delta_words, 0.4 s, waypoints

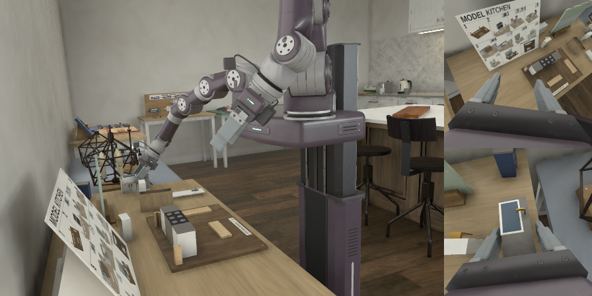R -423 420 1566, -60 76 -26, -40 0 92, 71. L -1 121 731, -63 75 21, 31 0 95, 71. Base. Camera 1276, -1 19 98, 100 5 0

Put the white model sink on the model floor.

R right 0 tipaway 0 close 25 L near 1 B500500500
